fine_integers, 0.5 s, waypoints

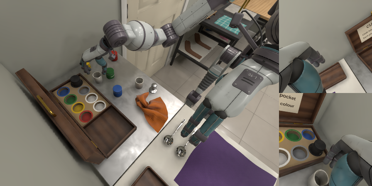R 679 -553 87, 0 0 -100, 64 -77 0, 60, tips 22 18 153, 29 98 155, 5 99 155. L 682 -28 341, 0 0 -100, -100 0 0, 119, tips 22 14 152, 30 -130 154, 6 -130 154. Base. Camera 931 -65 674, -45 -32 -83, -68 73 8
67894,-55332,8705,-29565,-10618,44,6007,2162,1773,15305,2949,9783,15472,528,9858,15478,68186,-2812,34131,22214,-22212,5,11900,2153,1353,15194,2991,-12967,15357,582,-13016,15447,0,0,0

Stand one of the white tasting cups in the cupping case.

67980,-55210,7026,-29529,-10659,107,5168,2162,2373,15305,2949,9283,15472,628,9258,15478,68194,-2803,34120,22214,-22212,4,11900,2153,1353,15195,2991,-12967,15357,582,-13016,15447,4,0,2
